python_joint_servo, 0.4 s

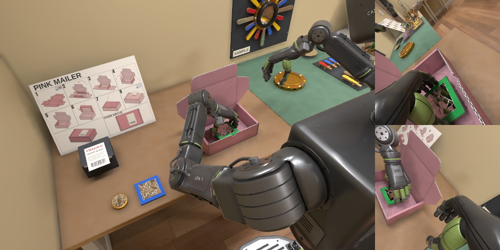R joints 46 42 -27 101 67 -83 5, 516 -210 199, -8 13 -99, 85 53 0, 42, tips 15 18 125, 21 75 125, 4 75 125, -12 76 122, -28 78 110. L joints 44 13 -43 74 64 -76 -53, 512 10 34, 4 1 -100, -5 100 1, 85, tips 15 2 125, 21 -97 125, 4 -98 125, -12 -92 121, -28 -94 108. Torso joints 428. Base. Camera -115 400 786, 67 -25 -70, -41 -91 -8
right.servo_j([0.794, 0.739, -0.478, 1.771, 1.168, -1.457, 0.088])
right.gripper.move(0.042)
right.move_thumb(0.015, 0.018, 0.125)
right.move_index(0.021, 0.075, 0.125)
right.move_middle(0.004, 0.075, 0.125)
right.move_ring(-0.012, 0.076, 0.122)
right.move_little(-0.028, 0.078, 0.110)
left.servo_j([0.767, 0.219, -0.743, 1.285, 1.115, -1.328, -0.923])
left.gripper.move(0.085)
left.move_thumb(0.015, 0.002, 0.125)
left.move_index(0.021, -0.097, 0.125)
left.move_middle(0.004, -0.098, 0.125)
left.move_ring(-0.012, -0.092, 0.121)
left.move_little(-0.028, -0.094, 0.108)
torso.move(0.428)
base.move(0.000, 0.000, 0.000)

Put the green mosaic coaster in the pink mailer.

right.servo_j([0.795, 0.738, -0.479, 1.766, 1.169, -1.457, 0.085])
right.move_middle(0.004, 0.075, 0.126)
left.servo_j([0.749, 0.207, -0.748, 1.241, 1.109, -1.289, -0.965])
left.gripper.move(0.070)
left.move_thumb(0.015, -0.020, 0.126)
left.move_index(0.020, -0.084, 0.127)
left.move_middle(0.004, -0.092, 0.125)
left.move_ring(-0.013, -0.092, 0.121)
